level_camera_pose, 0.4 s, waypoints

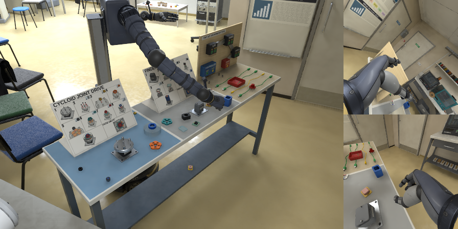R 277 850 1381, -1 81 59, 100 0 1, 17, tips 15 24 125, 15 69 125, 7 44 74, -10 40 66, -21 39 60. L 0 498 2048, 66 7 -75, -75 6 -66, 96, tips 15 12 123, 21 -106 124, 4 -106 125, -13 -107 122, -28 -104 102. Base. Camera 963, 1 56 83, 100 -1 0
R569713595499581559600500501017t500500500i500500500m500500500r500500500l500500500 L500624762566507425425506434096t500500500i500500500m500500500r500500500l500500500 B500500500

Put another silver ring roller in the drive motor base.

R569712595500581559600500500017r500500499l499500499 B517502626
